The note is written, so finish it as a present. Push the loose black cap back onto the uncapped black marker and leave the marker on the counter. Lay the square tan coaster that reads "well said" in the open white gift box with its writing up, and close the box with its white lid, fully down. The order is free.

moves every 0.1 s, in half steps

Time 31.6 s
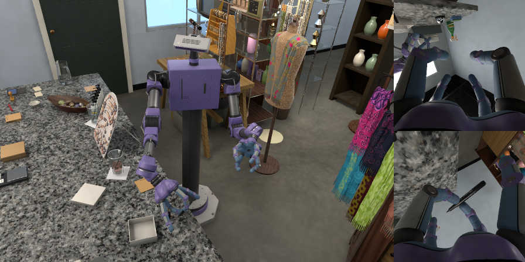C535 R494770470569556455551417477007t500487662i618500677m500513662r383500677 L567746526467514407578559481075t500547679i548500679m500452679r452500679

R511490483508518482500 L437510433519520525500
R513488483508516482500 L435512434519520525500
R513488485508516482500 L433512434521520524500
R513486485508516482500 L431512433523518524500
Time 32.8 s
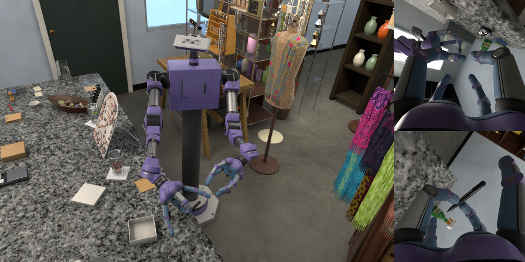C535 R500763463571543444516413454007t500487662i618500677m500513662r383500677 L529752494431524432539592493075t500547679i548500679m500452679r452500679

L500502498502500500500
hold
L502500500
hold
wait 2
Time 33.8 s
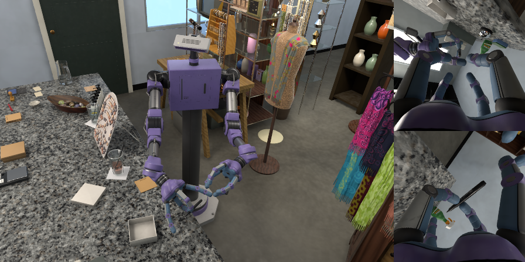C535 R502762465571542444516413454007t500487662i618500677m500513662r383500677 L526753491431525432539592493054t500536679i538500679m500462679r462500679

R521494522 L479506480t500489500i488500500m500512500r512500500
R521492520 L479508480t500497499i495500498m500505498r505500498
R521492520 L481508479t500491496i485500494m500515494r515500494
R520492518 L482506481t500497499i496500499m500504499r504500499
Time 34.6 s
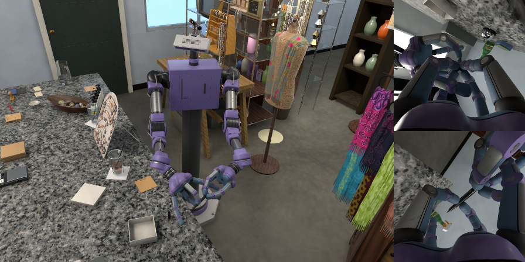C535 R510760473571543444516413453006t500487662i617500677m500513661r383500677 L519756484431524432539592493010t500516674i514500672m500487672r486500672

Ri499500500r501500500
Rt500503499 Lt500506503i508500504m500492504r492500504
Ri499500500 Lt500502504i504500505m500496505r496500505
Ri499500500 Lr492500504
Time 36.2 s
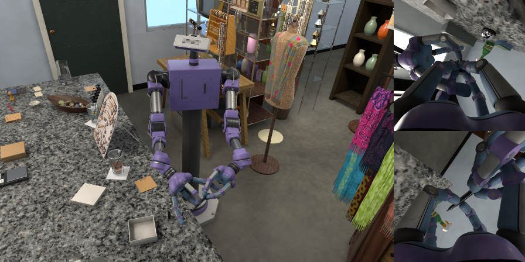C535 R510760473571543444516413453005t500488662i615500677m501513662r384500677 L518756484431525432539592493004t500513679i508500677m500489679r482500676

hold
Lt500490494i489500493r508500496
Lm501515491
Rt500502499m500496498 Lt500489494i488500493r509500496
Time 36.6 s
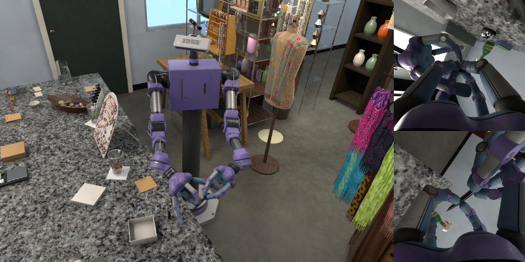C535 R510760473571543444516413453005t500488662i615500677m500513662r384500677 L518756484431525432539592493004t500513679i508500677m500489679r482500676

Rt500501499m500499499 Li487500492m501516490r509500495
Rt500499500m500501500
Rt500497500m500503500 Lr510501495
Rt500494500m500505500 Lt500488493i486500491m501517490
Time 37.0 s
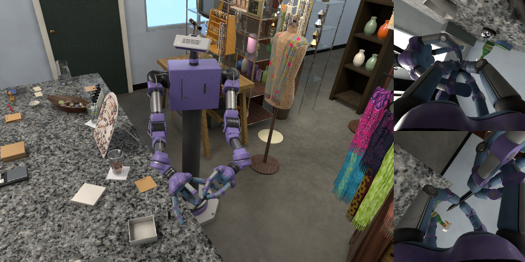C535 R510760473571543444516413453009t500486662i615500677m500515662r384500677 L518756484431525432539592493004t500513679i508500677m500489679r482500676

Rt500483500i514500493m500517500r486500493
Rt500484501i521500489m500519502r483500491 Lr511501494
Rt500485502i522500486r479500488 Li485500491
Ri515500489r482500488 Li485500490m501518489
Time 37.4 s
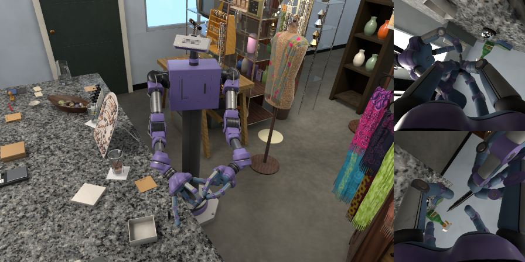C535 R510760473571543444516413453045t500468664i637500666m500533664r364500666 L518756484431525432539592493004t500513679i508500677m500489679r482500676

Ri506500495r487500490 Lt500487492r512501493
R496498501 Li484500490
R481494506r496500496
R461488510i505500496r496500496
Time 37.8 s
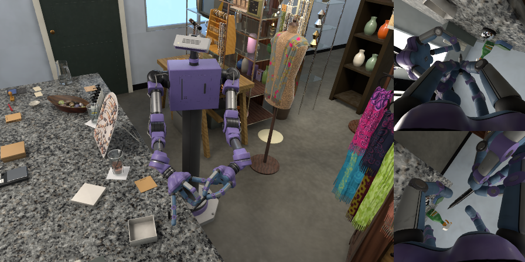C535 R507759474571543444516413453049t500466664i638500664m500534664r358500661 L519756484431525432539592493004t500512678i508500677m500489679r482500676

R442482514i505500496r495500496
R432478518i505500496r497500497
R438480517i505500495r496500497
R453486512r499500499
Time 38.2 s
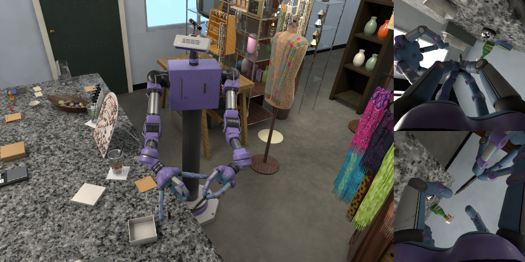C535 R494755477571543444515413453049t500466664i642500661m500534664r354500657 L518756484431525432539592493004t500512678i508500677m500489679r482500676

R477492505i504500496
Ri503500497
Ri503500497r498500498
hold
Ri505500495m500501500
Rt500490507i501500499m500510507r502500502
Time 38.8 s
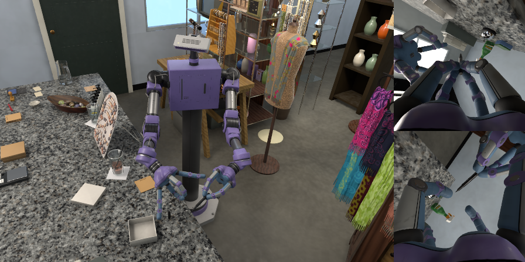C535 R492754477571543444516413453049t500466664i640500663m500534664r356500660 L518756484431525432539592493004t500512678i508500677m500489679r482500676

Rt500470515i490500506m500533516r514500509
Rt500445516i479500512m500551516r524500515
Rt500443508i473500513m499562507r528500515 Lm502518489r512502493
Rt500460501i480500509r521500510
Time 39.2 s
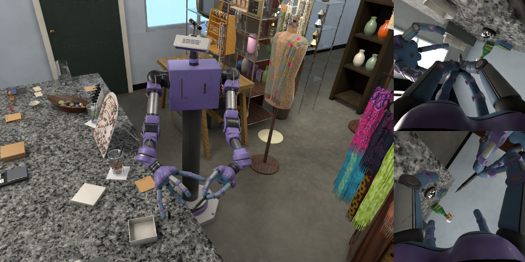C535 R493754477571543444516413453131t500424682i625500672m501574682r374500671 L519756484431525432539592493004t500512678i508500677m500489679r482500676

Rt500481498m500526497
Rt500490498 Lt500488492i485501490m501517489
Rt500494498 Lt500488493i485501489m500517489
Lm500516489
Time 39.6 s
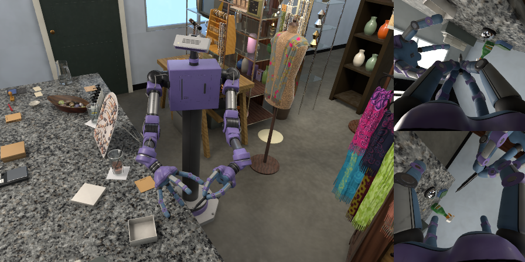C535 R493754477571543444516413453196t500392679i610500679m500610679r390500679 L519756484431525432539592493004t500513678i508500677m500489678r482500676

R498500500t500506500i494500500m500494500r506500500 Lr512502493
R490504502499498506500t500513500i488500500m500488500r512500500 Li485500490m501516490
R480510504501496514500i488500500r512500500
R474516503503494522500t500508500i489500500m500490500r511500500
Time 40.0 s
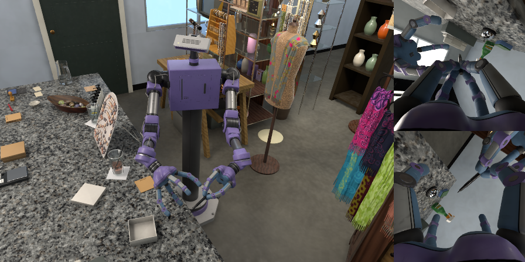C535 R491755478570546445520414454177t500402679i599500679m500599680r401500679 L518756484431525432539592493004t500513678i508500677m500489678r482500676

R472522502504492528500t500505500i489500500m500490500r511500500
R474526503503490532500t500504500i489500500m500490500r511500500
R477528505505490534500t500505500i489500500m500490500r511500500
R479526506505488536500t500507500i489500500m500490500r512500500
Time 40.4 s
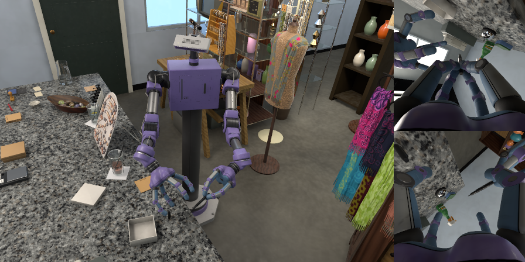C535 R485761479561562451542422454160t500409679i586500679m500588679r414500679 L518756484431525432539592493004t500513678i508500677m500489678r482500676

R477524509505488534500t500508500i488500500m500490500r512500500
R478524513507488533500t500508500i488500500m500490500r512500500
R479522515507488533500t500508500i488500500m500489500r512500500
R482522514509486533500t500508500i488500500m500489500r512500500
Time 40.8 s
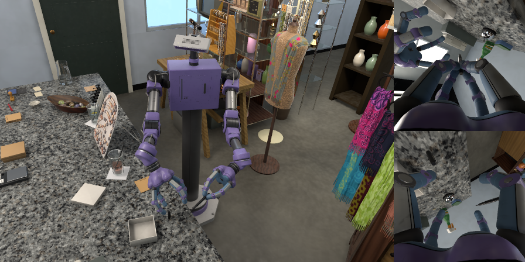C535 R480766481550575458561434455140t500417679i573500679m500577679r427500679 L518756484431525432539592493004t500513678i508500677m500489678r482500676

R484524513509486533500t500509500i488500500m500489500r512500500 Lt501487493m502517491r513503493
R486524511509488533500t500509500i488500500m500488500r512500500
R489526515509488533500t500509500i488500500m500488500r512500500
R489522517511488532500t500511500i488500500m500487500r512500500
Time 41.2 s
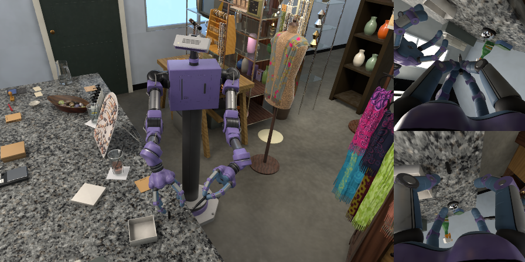C535 R476772485533589468580456460112t500430679i558500679m500562679r443500679 L519756484431525432539592493004t500513679i508500677m500489679r482501676

R488522519513488532500t500512500i487500500m500487500r512500500
R488518519510488531500t500512500i487500500m500487500r512500500
R486518521510488527500t500513500i487500500m500487500r513500500
R489512517508492521500t500513500i487500500m500486500r513500500
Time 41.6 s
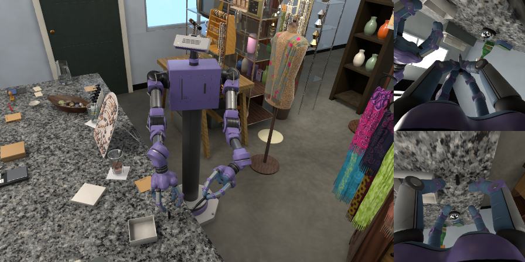C535 R472777489515596477591477465082t500445679i542500679m500547680r457500679 L518756484431525432539592493004t500513679i508500677m500489679r482501676

R494508511507494515500t500513500i493500500m500486500r511500500
R497506507t500513499i494500499m500493499r506500499
R498502502501498504500t500513499i496500499m500494499r504500499
R498500500500500502500t500503499i494500498m500494498r505500498
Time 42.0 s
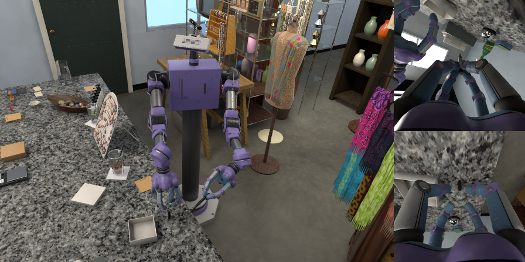C535 R471778491509598481593485467053t500462679i534500679m500535679r467500679 L518756484431525432539592493004t500513679i508500677m500489679r482501676

Rt500506497i485500495m500484494r514500495
Rt500501499i498500499m500498499r502500499
Rt500509497i492500496m500492496r508500496
Rt500500502i507500503m500507503r493500503
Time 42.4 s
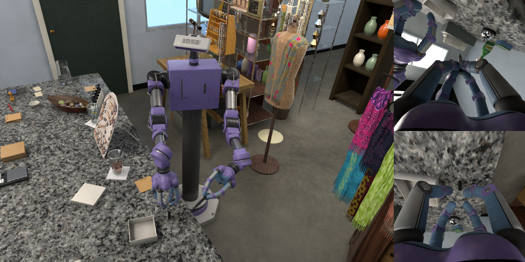C535 R471778491509598481593485467041t500466677i526500676m500526676r474500676 L518756484431525432539592493004t500513679i508500677m500489679r482501676

Rt500500502
R500504500t500496501i504500502m500504502r496500502
R502518500t500505498i492500497m500492497r508500497 Lt501486492i485499491m502516490r513503492
R504534497t500502501i502500501m500502501r498500501
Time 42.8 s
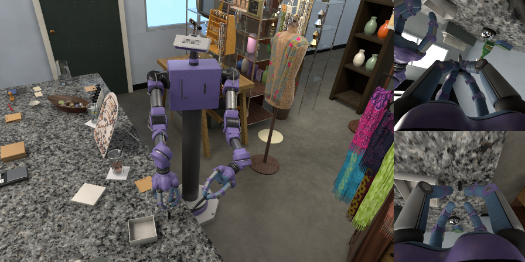C535 R471780491508598481593485467042t500467677i528500677m500528677r472500677 L518756484431525432539592493004t500513679i508500677m500489679r482501676

R505544495t500502500i497500499m500498499r502500499
R505548495t500499501i506500502m500506502r494500502
R505544493
R503540493t500499501
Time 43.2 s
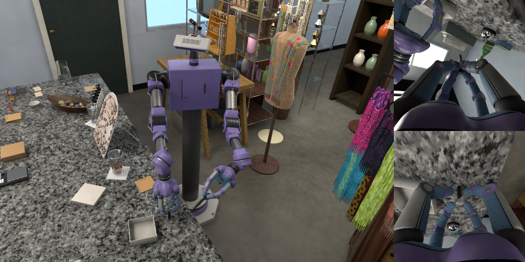C535 R472789490509598481593486467042t500469678i530500678m500530678r470500678 L518756484431525432539592493004t500513679i508500677m501489679r483501676

R503534493r498500501
R503530495
R503516495
R500506498
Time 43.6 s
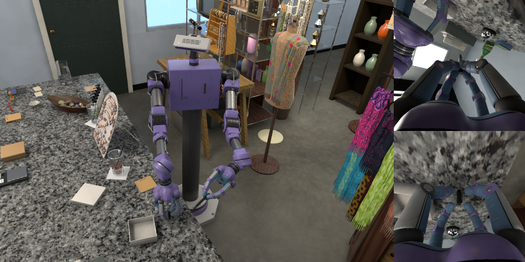C535 R473795489509598481593485467044t500468679i531500678m500531678r468500679 L518756484431525432539592493004t500513679i508500677m501489679r483501676

Lt501486492i484500490
Lt501486492
Rt500505500i496500500m500496500r505500500 Lt501486492
Lt501486492
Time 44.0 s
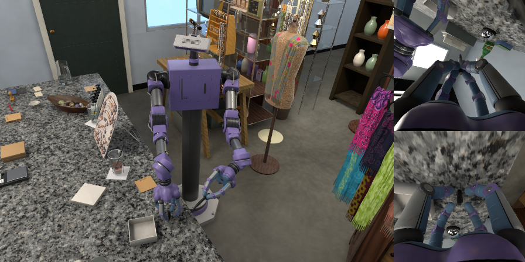C535 R473795489509598481593485467043t500469679i531500679m500531678r469500679 L518756484431525432539592493004t500513679i508500677m501489679r483501676

Rt500505500i496500500r505500500 Lt501486492m501516491
Rt500505500i496500500m500496500r505500500 Lt501486492
Rt500505500i496500500m500496500r505500500 Lt501486492
Rt500505500i496500500m500496500r505500500 Lt501486492
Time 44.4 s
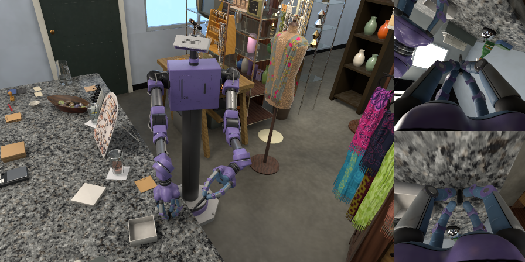C535 R473795489509598481593485467031t500476679i526500679m500526679r475500679 L518756484431525432539592493004t500512679i508500677m500489679r482501676

Rt500505500i495500500m500496500r506500500 Lt501486492
Rt500505500i495500500m500496500r506500500 Lt501486492
Rt500505500i495500500m500496500r506500500 Lt502486492r512503493
Rt500505500i495500500m500495500r506500499 Lt502486492
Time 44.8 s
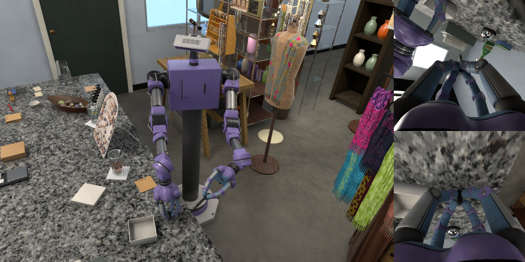C535 R473795489509598481593485467020t500482679i520500679m500521679r482500679 L519756484431525432539592493004t500512679i508500677m500489679r482501676

Rt500505500i495500500m500495500r506500499 Lt502486492
Rt500505500i495500500m500495500r506500500 Lt502486492
Rt500506500i495500500m500495500r505500500 Lt502486492i484500489
Rt500502499i498500499m500499499r502500499 Lt502486492
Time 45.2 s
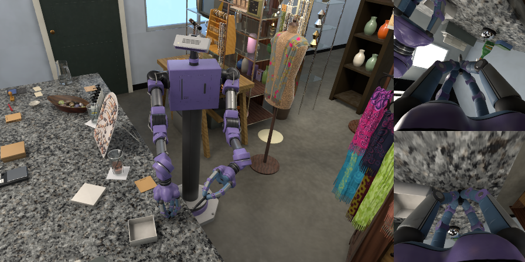C535 R473795489509598481593485467011t500487680i517500680m500517680r486500680 L518756484431525432539592493004t500512679i508500677m500489679r482501676

Rt500504497i494500496m500494497r506500496 Lt502486492
Rt500507495i489500493m500490494r511500493 Lt502486492
Rt500509494i487500492m500488493r513500492 Lt502486492
Rt500508495i488500493 Lt502486492
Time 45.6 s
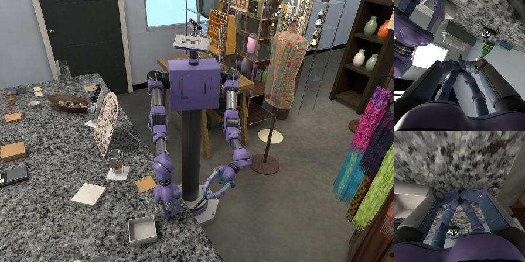C535 R473795489509598481593485467009t500488679i516500679m500516678r488500679 L519756484431525432539592493004t500512679i508500677m500489679r482501676

Lt502486492
Lt502486492
Lt502486492
R500496500t500509495i486500492m500487493r513500492 Lt502486492
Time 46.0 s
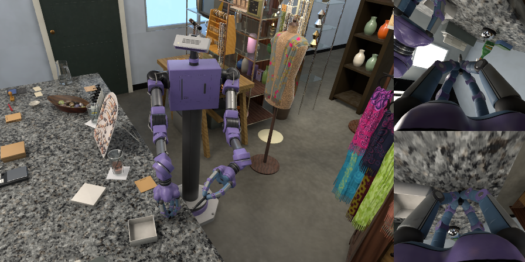C535 R473795489509598481593485467008t500488678i516500678m500516678r488500678 L519756484431525432539592493004t500512679i508500677m500489679r482501676

R500480500t500512493i482500489m500483490r518500489 L500500508503502505500t502486492
R500460500i481500489 L499500516507506513500t502486492
R500440502499494496500 L499500527510510520500t502486492
R499434504500486492500 L499498533514512526500t502486492
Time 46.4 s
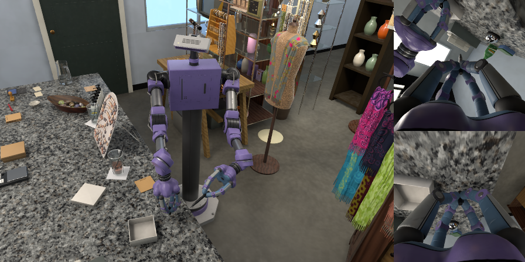C535 R473788489510598481594484468008t500488678i515500678m500516678r488500678 L518756487427522436532595496004t500512679i508500677m500489679r482501676

R493442508501478487500 L496500540516514529500t502486492
R494454509500472482500 L498500539516514529500t502486491
R492462512498470480500 L500498539516514529500t502486491
R493464514498470480500 L498498539516516529500t502486491
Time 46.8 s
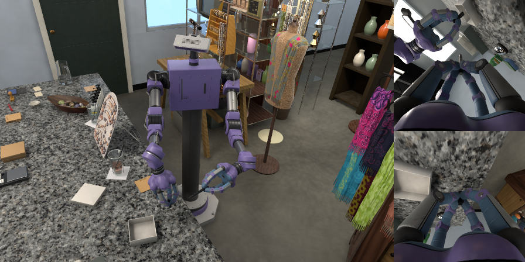C535 R472777491524595483595473486008t500488678i515500678m500515678r488500678 L518755496418513445511599506004t500512678i508500677m500489679r482501676

R493464514497470478500 L498498541516516529500t502486492
R495462515495470478500 L498498541516516529500t502486492
R493464518494470479500 L498500541516516529500t502486492
R493464518494470479500 L500500541516518529500t502486492
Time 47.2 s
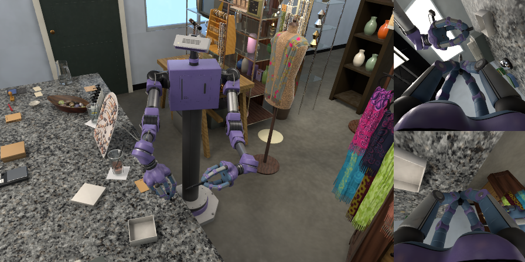C535 R472768495543589487590458511008t500488678i515500678m500515678r488500678 L517754506410499456489597520004t500512679i508500677m500489679r482501676

R492466518494470479500 L500500541516518529500t502486492
R492466520493470477500 L498498541516518529500t502486492
R494464520491472477500 L498500541516518529500t502486492
R494464520491472477500 L498498541516518527500t502486491
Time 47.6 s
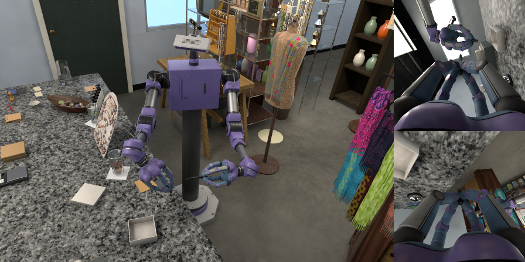C535 R471761499557582492580447529008t500488678i515500678m500515678r488500678 L517753514407486465475591532004t500512679i508500677m500489679r482501676

R494466522489472478500 L500500541516520527500t502486491
R492466522489474478500 L500500541516520527500t502486491
R493466524489474476500i482499489r519500488 L500500539516520525500t502486492
R493464524487474476500 L498500537515518523500t502486492
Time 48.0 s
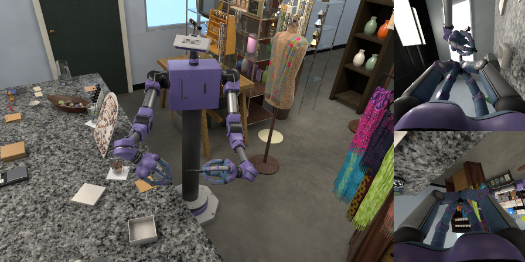C535 R470752504572569498560438551008t500488678i515500678m500515678r488500678 L517753524407471476463579549004t500512678i508500677m500489679r482501676

R493466524487474476500 L498498529510514518500t502486492
R493466524487474476500 L500500518507510513500t502486492
R493466524487476476500 L500498510504506507500t502486492
R495466526485476477500 Lt502486491
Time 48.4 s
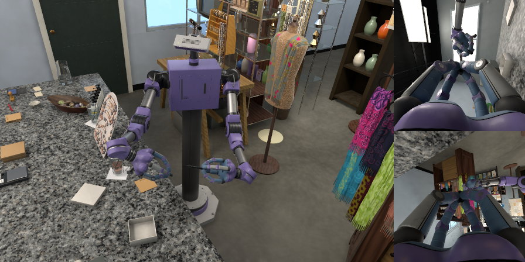C535 R469744510582556506539436566008t500488678i515500678m500515678r488500678 L517752528409464480459573555004t500512679i508500677m500489679r482501676

R499468527485476477500 Lt502486491
R508472527486478474500 Lt502486491
R516476529487478476500 Lt502486492
R522480528487478478500 Lt502486492i484500489
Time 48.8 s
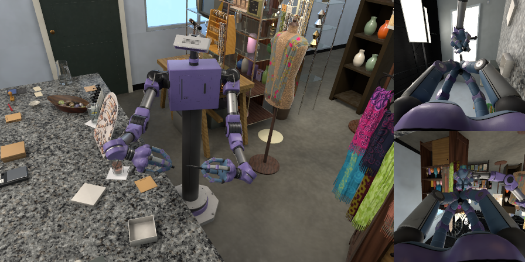C535 R471738515589544513519439577008t500488678i515500678m500515678r488500678 L517752528409464480459573555004t500512678i508500677m500489679r482501676

R523482522490482482500 Lt502486492
R517490515493488487500 Lt502486492
R510494508 Lt502486492
R505498505500498498500 Lt502486492
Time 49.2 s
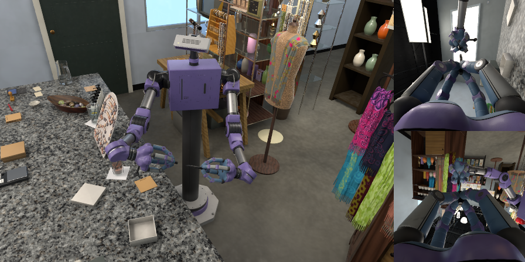C535 R474736519591537519506442581008t500488678i515500678m500515678r488500678 L517752528409464481459573555004t500512679i508500677m500489679r482501676

Lt502486491
Lt502486491
Lt502486491
Lt502486492
Lt502486492
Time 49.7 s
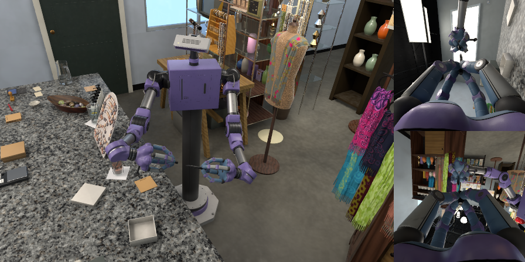C535 R475735519591536519506442581008t500488678i515500678m500515678r488500678 L517752528409464480459573555004t500512678i508500677m500489679r482501676

Lt502486492
Lt502486492
Lt502486492
R502500500500500498500 L498502500500500502500t502486492
R508508498501500494500 L488504501499500506500t502486491
R516514497504500489500 L478504501498500511500t502486491
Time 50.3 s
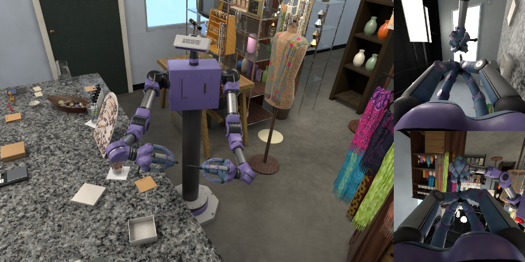C535 R475736519592535519505442581008t500488678i515500678m500515678r488500678 L516753528409462481458573555004t500512678i508500677m500489679r482501676

R518516498504500489500 L473500499498500511500t502486492
R518512500 L479496498497500507500t502486492i483500489
R515508503500500498500 L483494497t502486492
R515506503 L485494497t502486492
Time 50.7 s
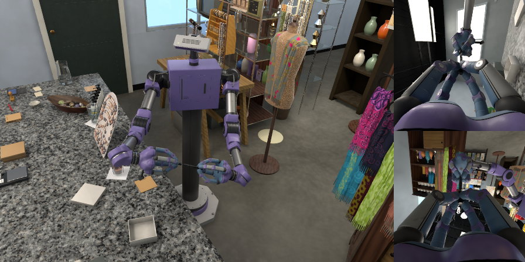C535 R479738519593530520502441580008t500488678i515500678m500515678r488500678 L511752527412457481454571553004t500512678i508500677m500489679r482501676

R515508505 L483492497t502486492
R517508505 L485492495t502486491
L489496496t502486491
Lt502486491
